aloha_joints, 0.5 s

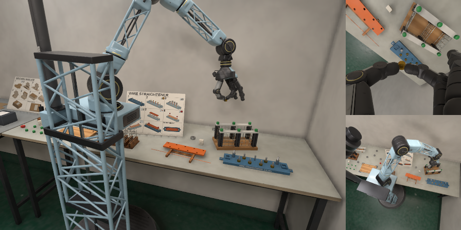R joints 31 26 -22 105 0 48 -12, 451 -505 322, -10 -14 -99, 79 -62 0, 9, tips 0 -20 158, 30 101 174, 0 12 160, -30 95 176. Torso joints 576. Base. Camera -694 -687 653, 85 38 -36, 41 -91 2
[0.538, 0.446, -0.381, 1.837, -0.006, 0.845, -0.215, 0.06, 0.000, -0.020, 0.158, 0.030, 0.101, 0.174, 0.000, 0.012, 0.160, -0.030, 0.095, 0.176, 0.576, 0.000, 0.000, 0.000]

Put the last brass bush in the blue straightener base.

[0.694, 0.607, -0.428, 1.591, 0.078, 0.959, -0.182, 0.00, 0.000, -0.014, 0.155, 0.030, 0.100, 0.174, 0.000, 0.004, 0.156, -0.030, 0.095, 0.176, 0.576, 0.000, 0.000, -0.001]
